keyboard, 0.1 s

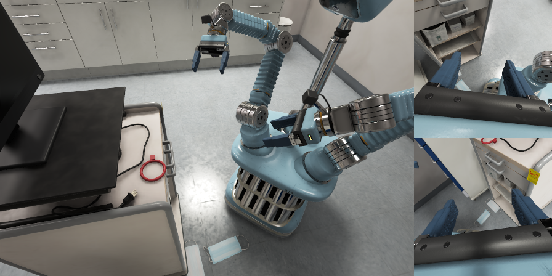R 12 386 699, -21 50 -84, -94 13 32, 94. L 195 422 414, -70 62 34, 45 2 89, 73. Camera 1273, 2 73 68, 100 -2 0

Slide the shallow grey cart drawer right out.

L> a18 f4 w3 k3 e1 x8
